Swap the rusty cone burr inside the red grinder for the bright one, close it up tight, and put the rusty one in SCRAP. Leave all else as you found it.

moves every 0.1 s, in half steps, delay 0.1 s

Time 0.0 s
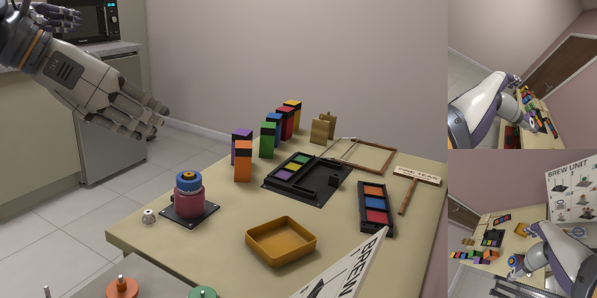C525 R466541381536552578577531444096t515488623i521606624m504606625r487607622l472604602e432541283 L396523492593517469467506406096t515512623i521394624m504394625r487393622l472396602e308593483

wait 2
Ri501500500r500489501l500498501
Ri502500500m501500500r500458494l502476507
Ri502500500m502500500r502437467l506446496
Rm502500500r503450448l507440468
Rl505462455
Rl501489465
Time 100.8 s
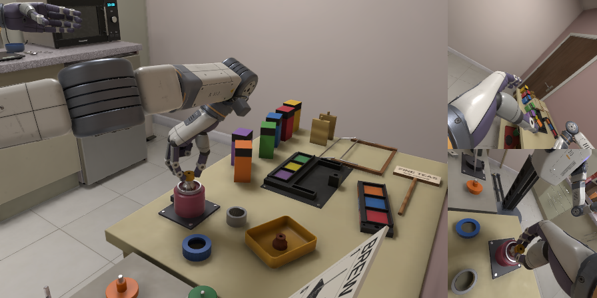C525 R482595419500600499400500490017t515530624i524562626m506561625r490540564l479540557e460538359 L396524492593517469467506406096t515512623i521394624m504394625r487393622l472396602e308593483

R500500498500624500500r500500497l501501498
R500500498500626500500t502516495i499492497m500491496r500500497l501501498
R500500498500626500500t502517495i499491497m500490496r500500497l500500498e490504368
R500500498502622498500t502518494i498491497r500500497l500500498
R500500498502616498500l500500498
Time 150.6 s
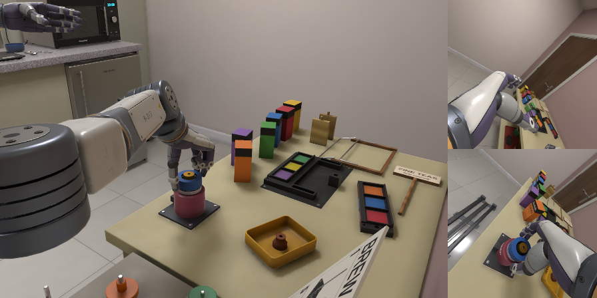C525 R482597419501600500551500586067t515506624i524587626m506588625r490541566l479539559e456543316 L395523492593517469467506406096t515512623i521394624m504394625r487393622l472396602e307593483

R502500500500410500500t500505500m500495500
R502498500500408498500t500505500i500495500m500495500e513514534
R500500500500408500500t500501500i500499500m500499500
R500502500500412500500t500507500i500496500m500497500r500500499l500500499
R498500502502428500500t501515498i499492499m500493498r500500497l500500497
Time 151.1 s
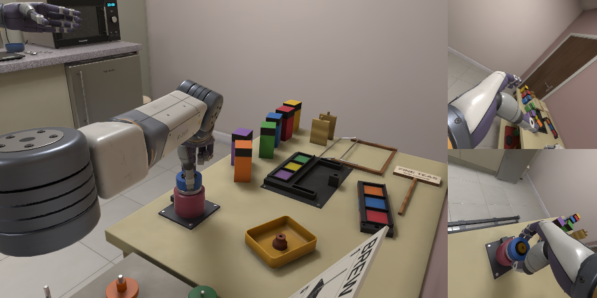C525 R482597419501600500481500598054t515513624i524581626m506581625r490540566l479539559e458545321 L395524492593517469467506406096t515512623i521394624m504394625r487393622l472396602e308593483

R498500500502450500500t501522497i499489499m500490498l501500497
R498500500500486500500t501520497r500500497
R500500500498522500500t501518497r500500497l501501498
R500500500498554500500t501514498i499493499m500493499l500500498
R500500500500574500500t502510499i500495500m500495500r500500497l500500498
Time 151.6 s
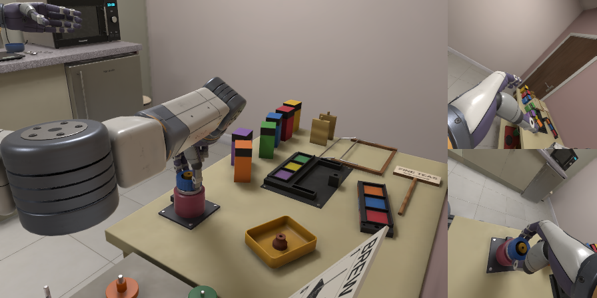C525 R482597419500600500457500590049t514515624i524579625m506579625r490540561l479540555e459546325 L396523492593517469467506406096t515512623i521394624m504394625r487393622l472396602e308593483

R500500500502586500500t501507500i500496500m500496500l500500498e483500444
R500500500502590500500t501506500i500497500m500497500r499501498l500501498
R498500500500592500500t501504500i499498500m500498500l500501499
R498502500500592500500t501503500r500501501l500501501
R500502500500592500500m500499500r500500502l500500502
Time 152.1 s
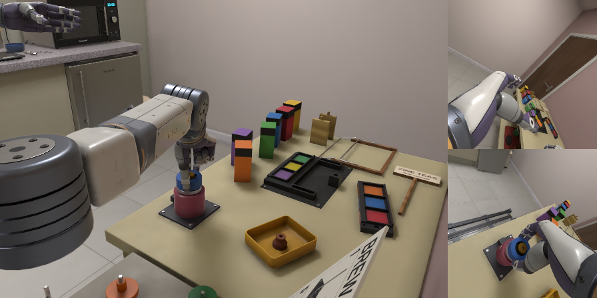C525 R482597419500600500525500597051t514514625i524580626m506580626r490541558l479540553e456546316 L395523492593517469467506406096t515512623i521394624m504394625r487393622l472396602e307593483

R500502500500598500500m500498499r500500503l500499502e504480514
R500502500500602500500t502505499i500497499m500497499r500500501
R500500500500608500500t502507499i500496499l501500500
R500502500500614500500t501508499m500496499r500501498l501501499
R500500502500620500500t501509499i499495500m500495499r500500497l501501498e518462602
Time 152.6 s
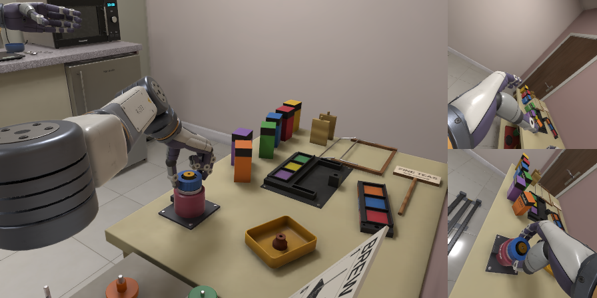C525 R482598419500600501587500549051t515514624i524580625m506580625r490541561l479540555e459541324 L396523492593517469467506406096t515512623i521394624m504394625r487393622l472396602e308593483

R500500502498622500500r500501497
R502500502498622500500r500501497l500500498e508466620
R502500500498622502500l500501498
R500500500498610502500t502516498i500493499m500493499l500501499
R500500500498594502500t503523496i500490498m500491498e494496582
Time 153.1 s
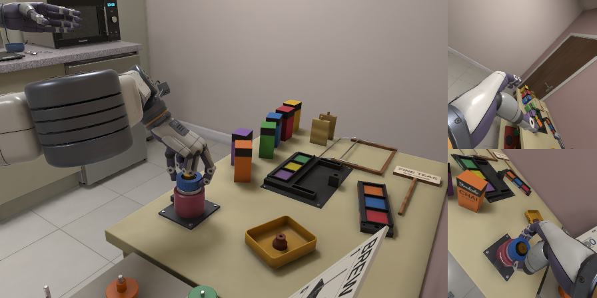C525 R482598419500600501594500465051t514513624i523579625m506579625r490542557l479541552e461536345 L395523492593517469467506406096t515512623i521394624m504394625r487393622l472396602e307593483

R500500500498574500500t503524496i499490499m500491498
R500500500498560500500i499489499m500490498e493496548
R500500500498548502500t504524496l500500499e491486540
R500500500498538502500
R500500500500524502500
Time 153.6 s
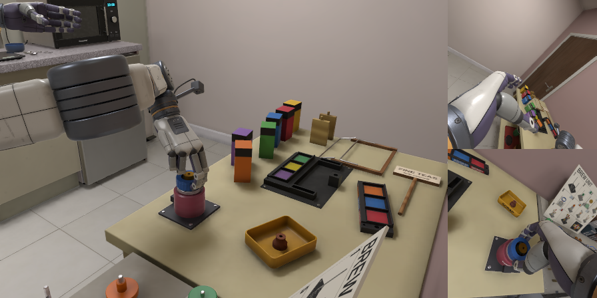C525 R482598419501600501558500419049t514514624i524578625m506578625r490542557l478542551e460535359 L395523492593517469467506406096t515512623i521394624m504394625r487393622l472396602e308593483

hold
hold
R500500500500504502500
R500500500500516500500
R502500500500534500500e496500522
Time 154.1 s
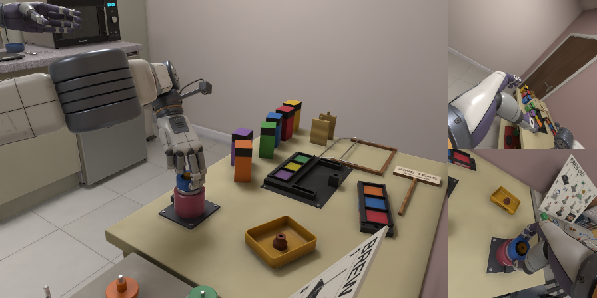C525 R482598419500600501548500412049t515514624i524579626m506578625r490542556l478542551e459534362 L395523492593517469467506406096t515512623i521394624m504394625r487393622l472396602e308593483

R502500500500554500500e491492536
R502500500500568500500
R502500500500564500500e491498532
R502500500500548502500
R500500500500526502500e494492516
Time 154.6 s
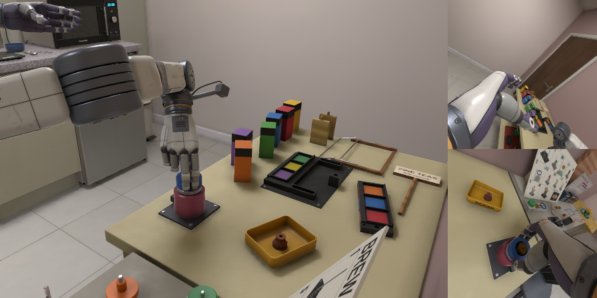C525 R482598419501600500507500400049t515515624i524579626m506578625r490542556l478542551e457534369 L395523492593517469467506406096t515512623i521394624m504394625r487393622l472396602e307593483

hold
hold
hold
R502498498t502518497i499491499m500492498
Rt501506500i500497500m500497500
R502498500500494500500t500499500i500501500m500501500
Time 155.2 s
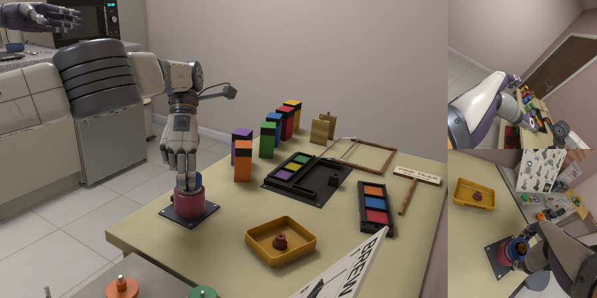C525 R482598419500600500499500400050t515514624i524579626m506578625r490542556l478542551e457533369 L395523492593517469467506406096t515512623i521394624m504394625r487393622l472396602e307593483

R500498500500486500500t500497500i500503500m500503500
R500498500500472500500t500496500i500505500m500505500
R500500500500456500500t500492500i500508500m500509500r500499502l500499504
R500500500500432500500t500494500i500506500m500506500r500498506l500499503
R500500500500412500500t500497500i500503500r500500505l501498506
